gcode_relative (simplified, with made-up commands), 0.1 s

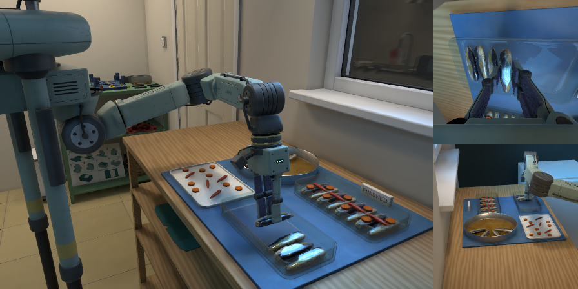R 431 -502 72, -5 -20 -98, 25 95 -21, 23. Base. Camera -75 -880 451, 63 70 -34, 74 -67 0

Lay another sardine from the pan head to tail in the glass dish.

G91 G1 X-0.7 Y-1.6 Z-7.2 A0.0 B0.0 C0.0 S21.6
